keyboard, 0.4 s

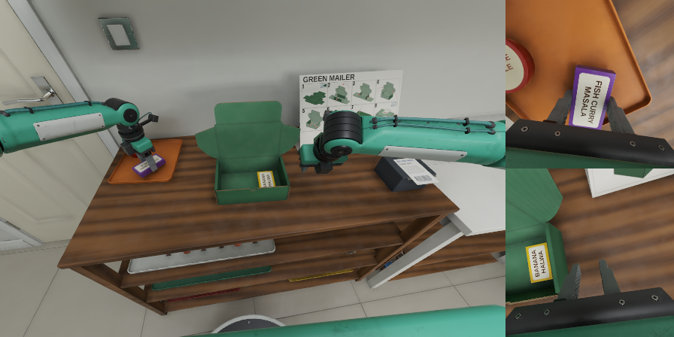R 177 420 421, -3 90 43, 100 0 6, 31. L -383 494 517, 0 100 0, 80 0 -60, 54. Base. Head -5 45. Camera 528, 0 71 71, 100 0 0

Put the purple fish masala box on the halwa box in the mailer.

L> r21 s1 x3
